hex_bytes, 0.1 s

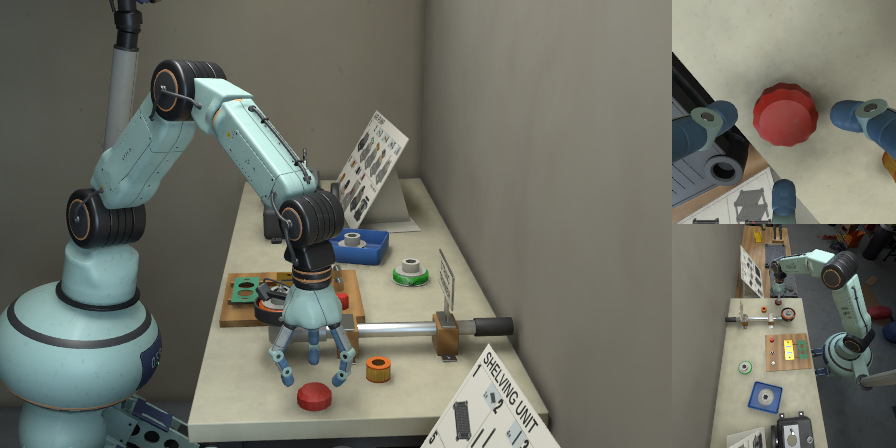R -41 614 1087, -1 100 0, 86 0 50, 69, tips 0 -42 147, 37 21 147, -37 21 147. Base. Camera 673, 0 32 95, 100 1 0

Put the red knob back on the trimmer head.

80080082D80080080082D800800800800800800800800800800800800
